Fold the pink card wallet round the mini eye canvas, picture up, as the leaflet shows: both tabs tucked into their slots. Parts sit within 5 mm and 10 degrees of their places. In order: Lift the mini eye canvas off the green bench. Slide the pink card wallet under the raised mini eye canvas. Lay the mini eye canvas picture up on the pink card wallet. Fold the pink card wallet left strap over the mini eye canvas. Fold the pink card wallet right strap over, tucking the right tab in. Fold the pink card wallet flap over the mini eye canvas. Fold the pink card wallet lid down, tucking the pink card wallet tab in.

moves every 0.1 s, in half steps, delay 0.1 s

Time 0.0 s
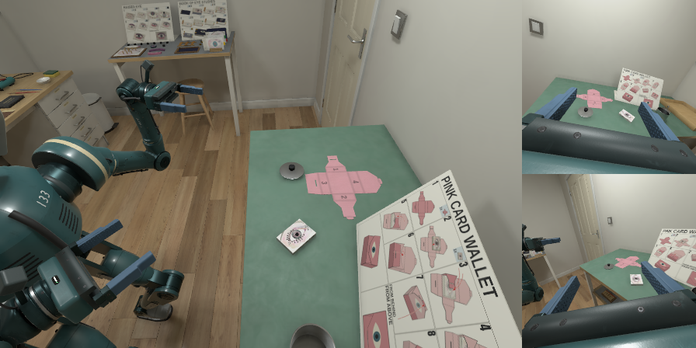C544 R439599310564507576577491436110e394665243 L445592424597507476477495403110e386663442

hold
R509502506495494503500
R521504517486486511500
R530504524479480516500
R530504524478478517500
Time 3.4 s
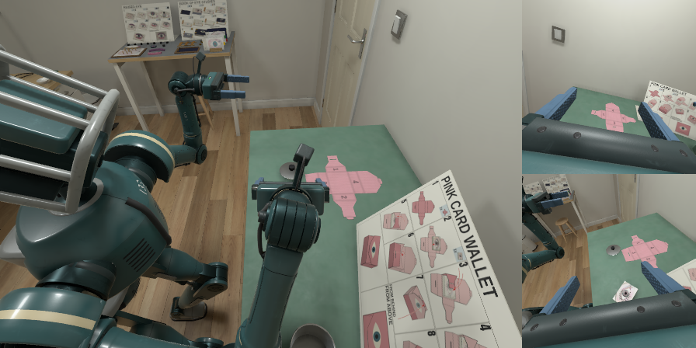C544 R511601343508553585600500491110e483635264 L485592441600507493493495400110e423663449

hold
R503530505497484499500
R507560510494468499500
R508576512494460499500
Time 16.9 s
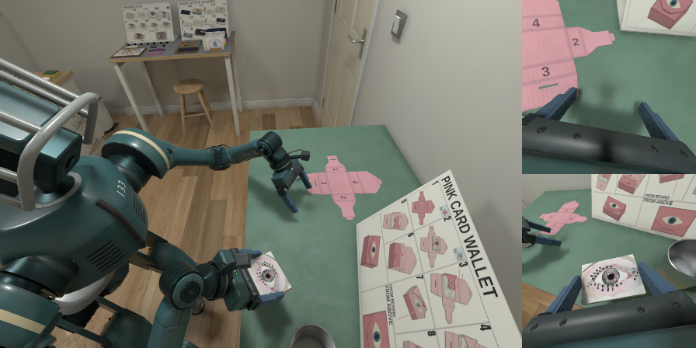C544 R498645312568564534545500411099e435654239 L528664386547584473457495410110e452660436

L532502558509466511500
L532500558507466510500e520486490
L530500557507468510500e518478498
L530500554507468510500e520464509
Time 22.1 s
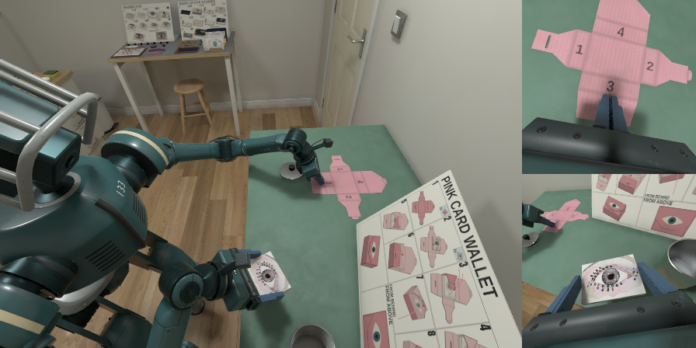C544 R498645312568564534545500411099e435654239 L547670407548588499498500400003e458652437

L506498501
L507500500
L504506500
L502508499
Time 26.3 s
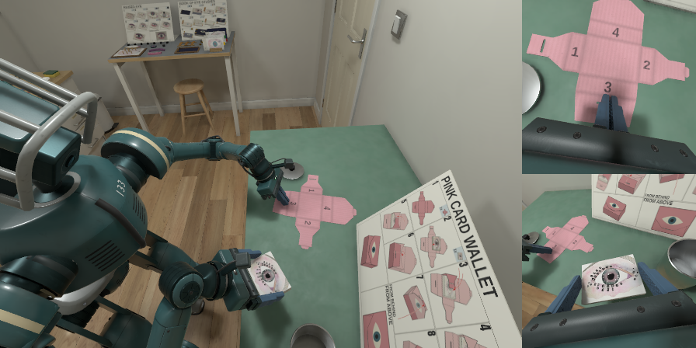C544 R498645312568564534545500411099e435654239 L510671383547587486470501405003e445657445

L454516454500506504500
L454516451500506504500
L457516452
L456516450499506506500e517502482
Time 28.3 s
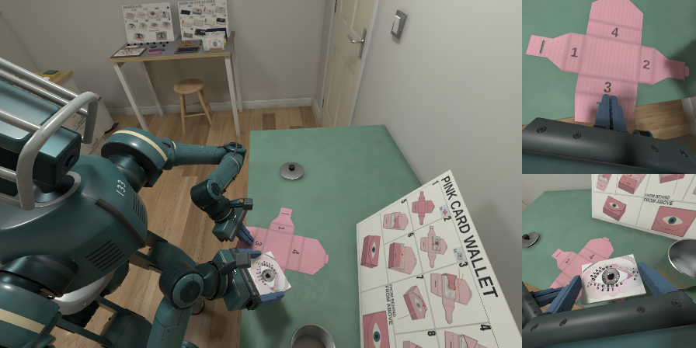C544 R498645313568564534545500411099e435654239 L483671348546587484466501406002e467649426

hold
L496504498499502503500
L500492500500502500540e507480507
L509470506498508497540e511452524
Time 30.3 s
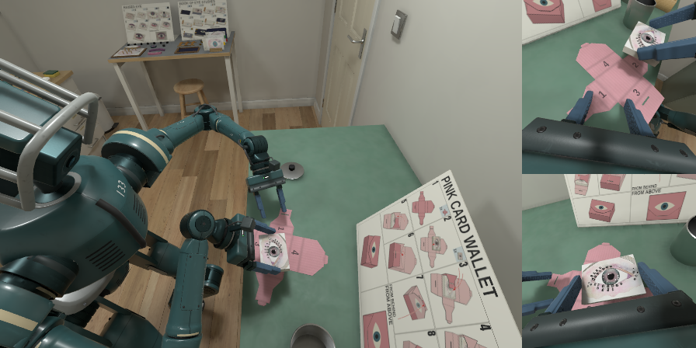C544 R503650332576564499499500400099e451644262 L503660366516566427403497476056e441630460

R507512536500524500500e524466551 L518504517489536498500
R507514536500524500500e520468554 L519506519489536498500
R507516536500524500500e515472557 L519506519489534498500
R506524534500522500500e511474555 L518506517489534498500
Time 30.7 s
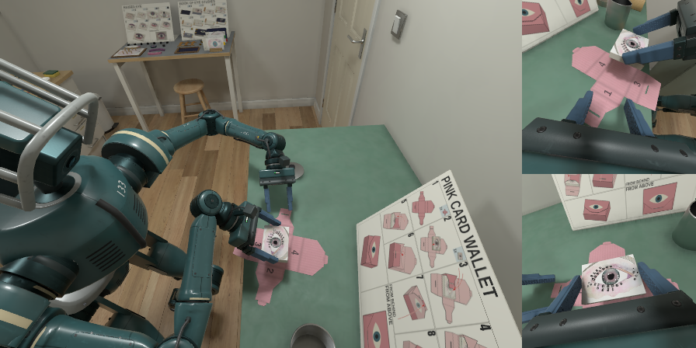C544 R504653339576564487483500401099e455637274 L507661370499560420400497499056e446635456

R504532528500520500500e508478545 L518506517489536498500
R502542518500512500500e505486526 L519506519490536499500
R503542508e503490508 L518504517490532499500
R501528502e502490496 L509504511494518499500
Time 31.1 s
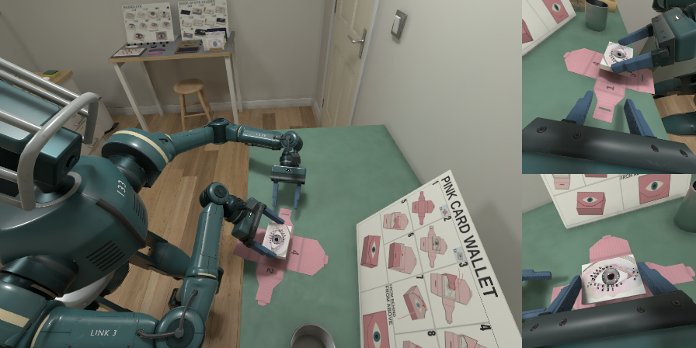C544 R505662343574564480474500404099e456634280 L511662374477553418404500527056e454640448

R500512500e503484498 L502502503499506498500
Re503484498 L500500500500502500500
hold
L501502502500500500500
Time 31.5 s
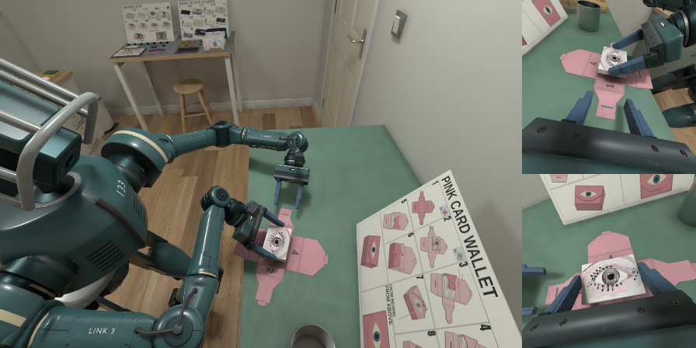C544 R505663343574564480474500403099e457631280 L511662374476553418404500528056e455641447

hold
L500500500
hold
R499502498500502500500e501492502
R498512497e502486496
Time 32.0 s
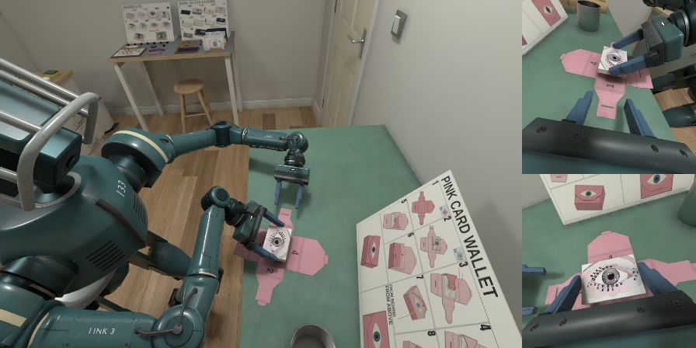C544 R505663343574564480473500404099e457631280 L511662374476553419404500528056e455640447

R495522496500502500500e503482498
R495526496e503486501
R499518498e501492502
R499510498e501492502
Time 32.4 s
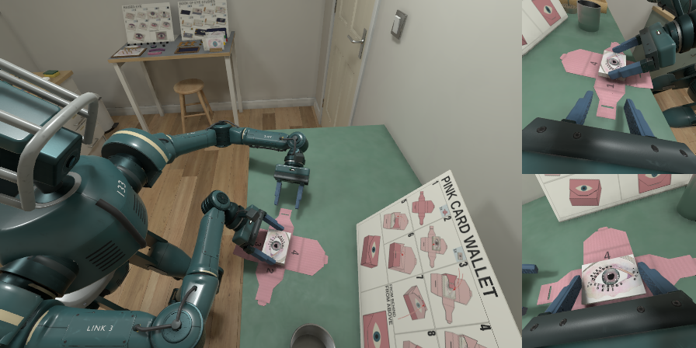C544 R505667342574564479473500404099e458628280 L511662374476553419404500528056e455640447

R500504500500500500511e502486503
Re502484503
R500500500e502484503
Re501492502
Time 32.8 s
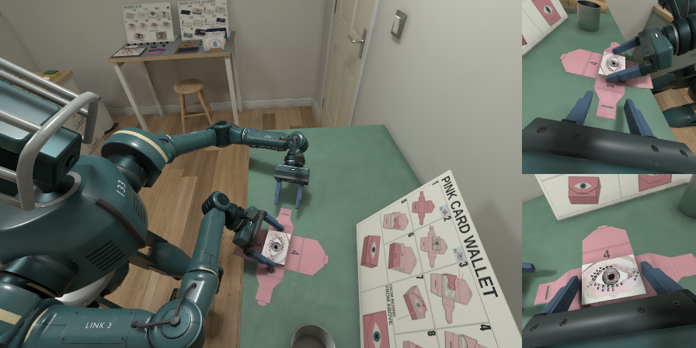C544 R505668342574564479472500404110e458625280 L511662374476553419404500528056e455640447

hold
hold
hold
R493480500500490500500e502470489
R488462500500480500500e503446475
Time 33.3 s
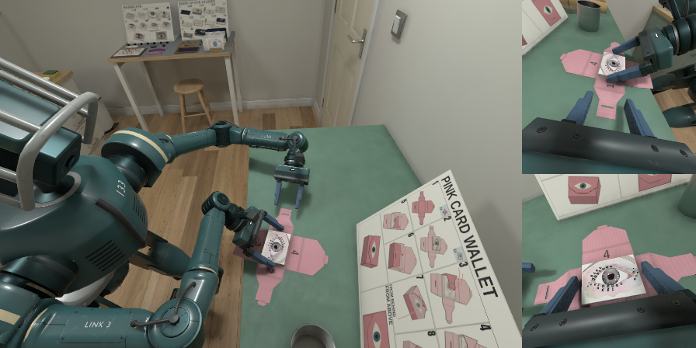C544 R504667342574564479473500404110e458622279 L511662374476553419404500528056e455640447

R493468500500470500500e500456455
R499488498501464502480e497480444
R502498496501460502500e493492441
R503498498500460500500
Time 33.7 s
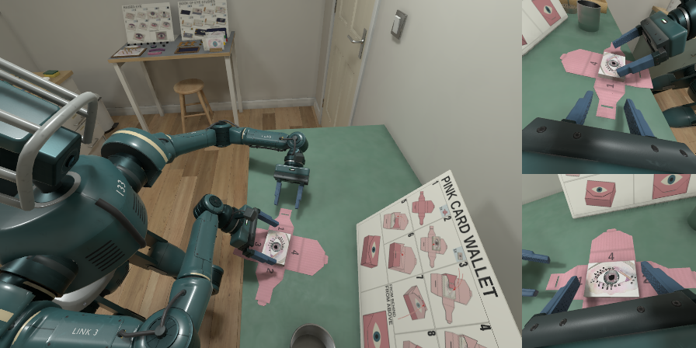C544 R503662342576564497496500400101e458616268 L511662374476553419404500528056e455640447

R502500499500460500500
R502502499500460500500
R501500497500460500500
R501500497500460500500
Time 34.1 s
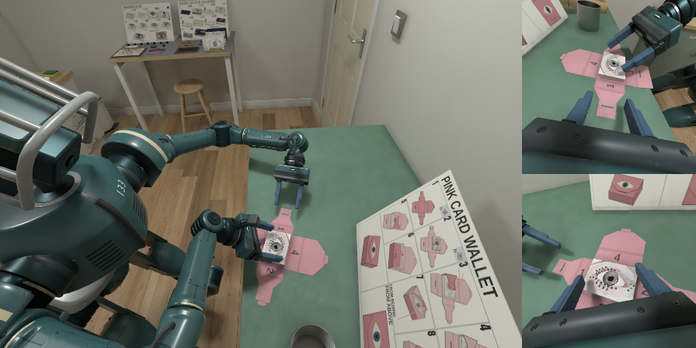C544 R504662342574564520526500403090e455615256 L511662374476553419404500528056e455640447

R501502497500462500500e482488454
R498502497500462500500
R498500497501460502500
R498502497501460502500
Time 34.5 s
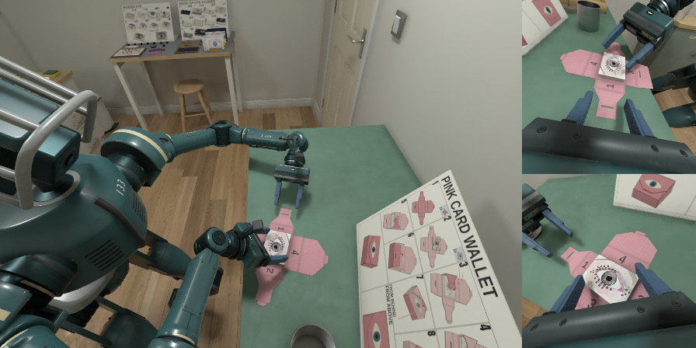C544 R503662341565564540553499415090e451613246 L511662374476553419404500528056e455640447

R498502497500460500500
R496500498500460500500
R497500495500460500500e488456489
R497500495500460500500
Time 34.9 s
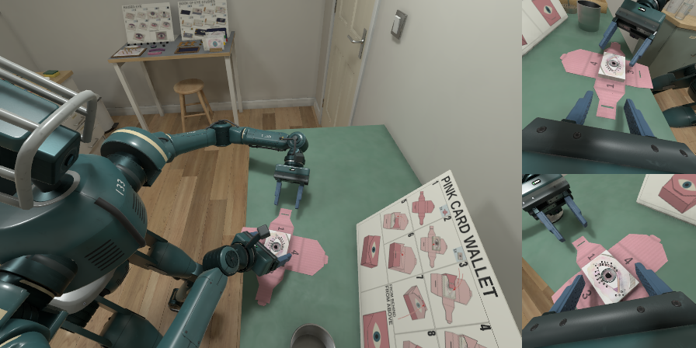C544 R503662340548565559578500437090e448607242 L511662374476553419404500528056e455640447

R497500495500462500500e493474497
R497498495500466500500e495526484
R497500495500464500500
R494502494500462500500
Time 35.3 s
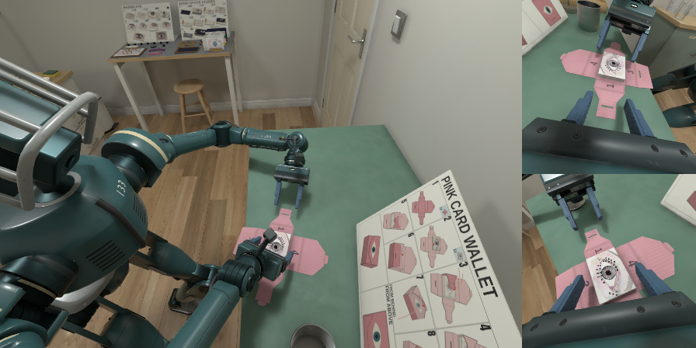C544 R502662339534565568590500456090e446610239 L511662374476553419404500528056e455640447

R493500497502472499500
R496500500502486499500
R498498501500496500500
R500500500
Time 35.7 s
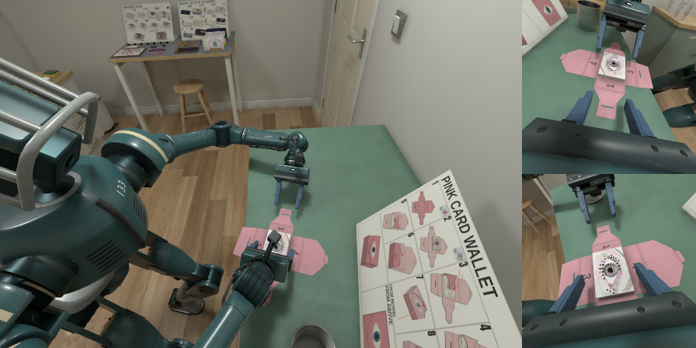C544 R502662339522564574596499472090e446616238 L511662374476553419404500528056e455640447

hold
hold
R500514500500498500500 L497516499
R502528499 L496530498
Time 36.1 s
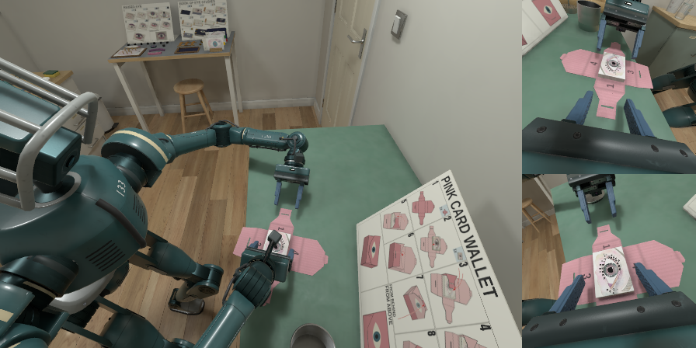C544 R502663338522564573596500472090e446617238 L511663374476553419404500528056e455641447

R503534498501498502500 L496536498
R503530498501498502500 L498532497500498500500
R500520500500498500500 L499522498
R500508500 L499510498
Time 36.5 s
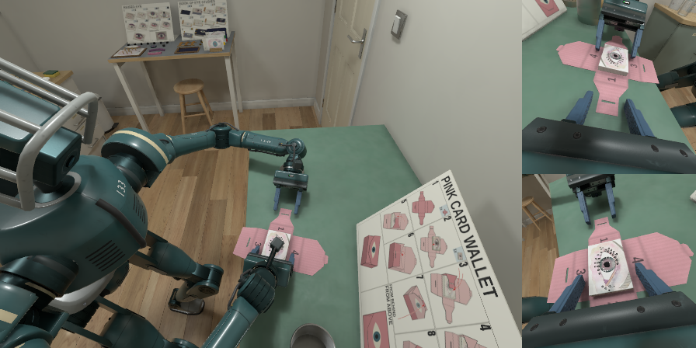C544 R502669338520564574596500474090e446621239 L511670374477553418404500527056e454643447

hold
R500506500
L500504500502500499478
hold
hold
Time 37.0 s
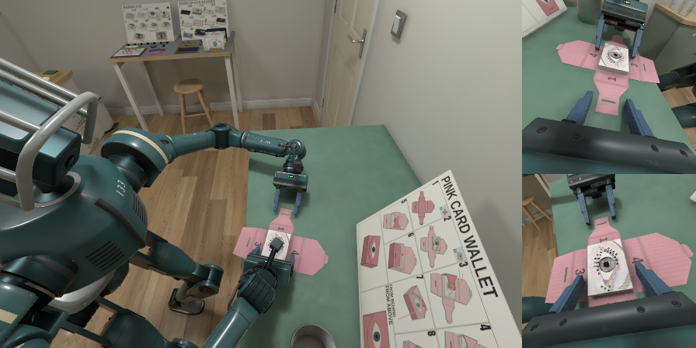C544 R502669338521564574596499474090e446622239 L510670374477553418404500527048e454643447

hold
hold
hold
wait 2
R499510498 L501496497516500495500
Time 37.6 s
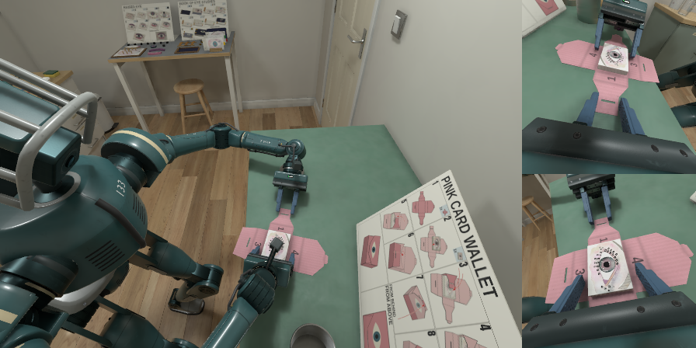C544 R502669338521564574596499474090e446622239 L510670374477553418404500527037e454643447

R499514498 L501486497532500491500
L501480494537500488500
R497514499 L500482493539500487500
L499486491537500488500
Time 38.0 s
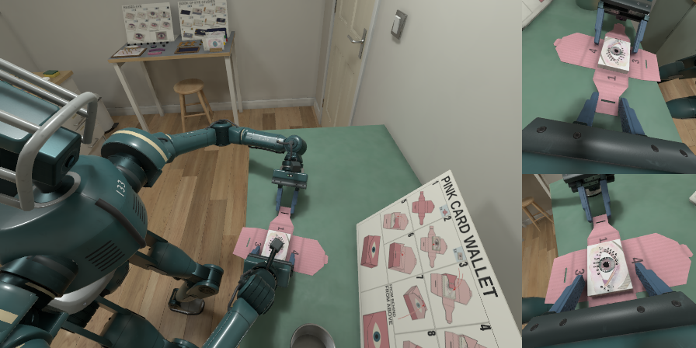C544 R502669338521563575596499473090e446622239 L510667373481571432404500528037e457637447

L499486491536500489500
L498486489538500489500
L499488487538500489500
L497488485536500489500
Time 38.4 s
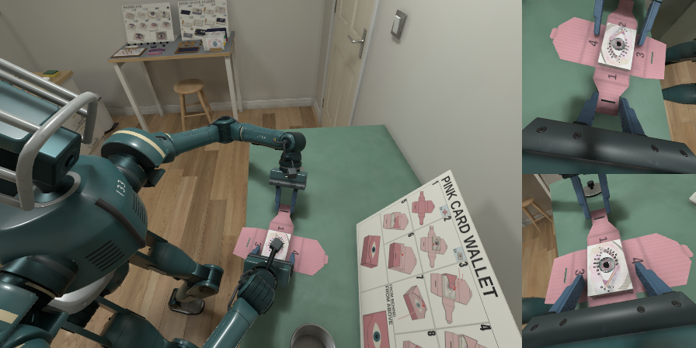C544 R502669338521563575596499473090e446622239 L510664372487589456404500528037e462633442

L497490485536500489500
L497492485537500491500
L497492485537500491500
L496492483537500488500e534470457
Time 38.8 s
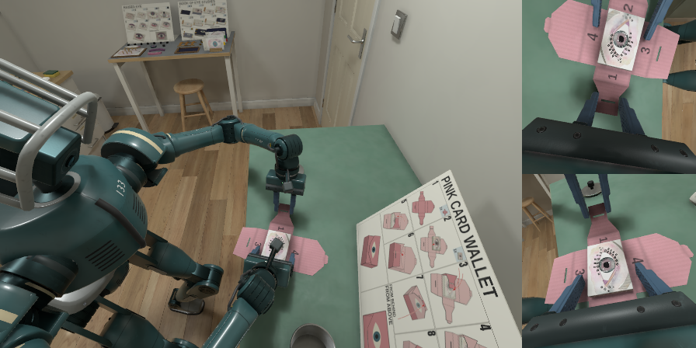C544 R502669338521563575596499473090e446622239 L509661369495598482404500527037e469629435

L496494483536500489500e530458462
L497496488529500493500e525458465
L499498491523500495519e517462475
L500500496512502497500e509472487
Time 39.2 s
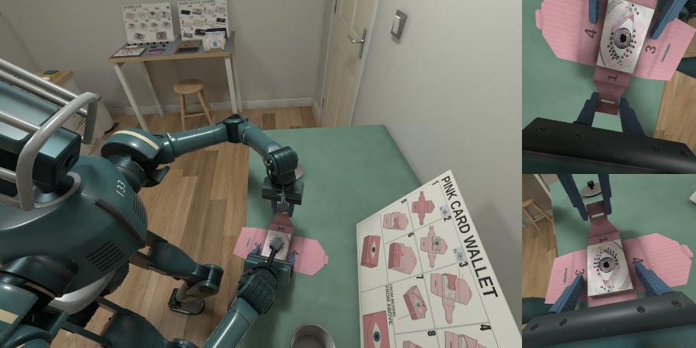C544 R502669338521563575596499473090e446622239 L508660366502600507404500527037e475620427

L500500500502502499500
L503502508484500505500e485492529
L505504516470500510500
L509504521463500509500
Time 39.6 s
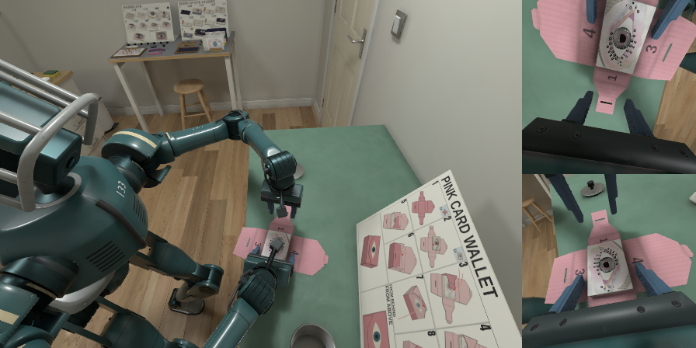C544 R502669338521563575596499473090e446622239 L508660367501600503404500527056e472618432

L507504519462500511500
L507504519462500511500
L506506520463500512500
L506506520464500511500
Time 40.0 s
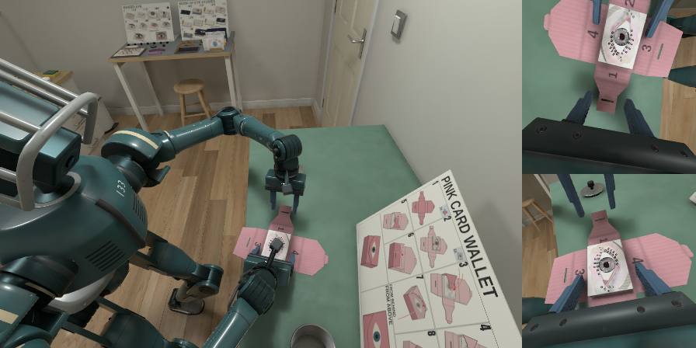C544 R502669338521563575596499473090e446622239 L510661371493597475404500527056e465623442

L506508517464500511500
L507510515463500509500
L505512516462500511500
L505514516463500512500
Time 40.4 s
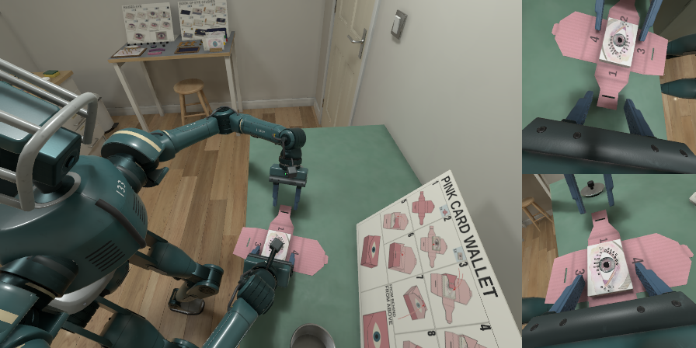C544 R502669338521563575596499473090e446622238 L511663375486585450404500527056e459627448

L504516514464500511500
L504518514464500511500
L504518514463500509500
L506518513463500509500
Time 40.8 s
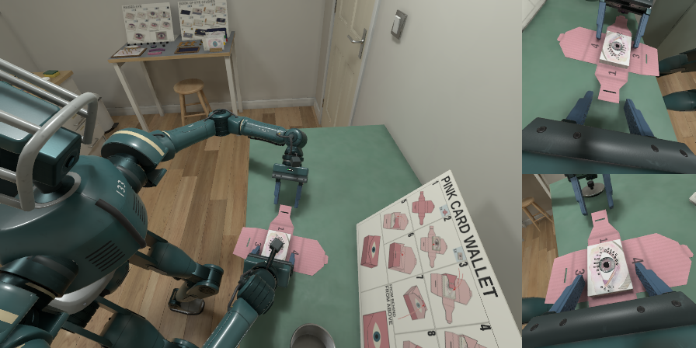C544 R502669338521563575596499473090e446622238 L512666378480567429404500527056e455632450

L505516511466500510460
L503512508478500507460
L501506502492500503460
L499502498498500501460
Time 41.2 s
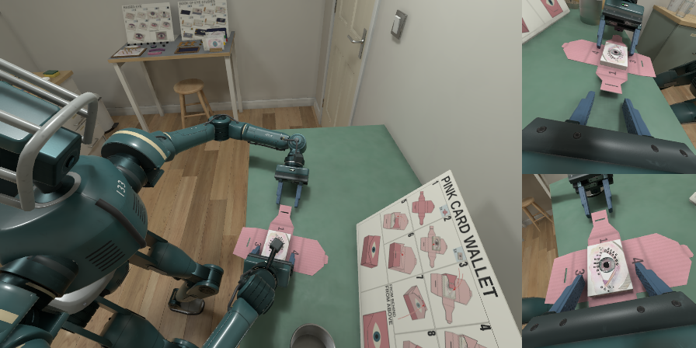C544 R502669338521563575596499473090e446622239 L512668380477550417404501527041e454635450

L499502498501500502464
hold
hold
hold
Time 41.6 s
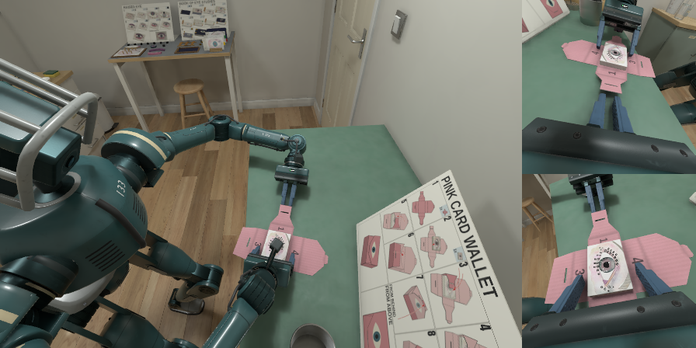C544 R502669338521563575596499473090e446622239 L512668380477550417404500527005e454635450

hold
L497502485500502500500
L495500470
L493492467
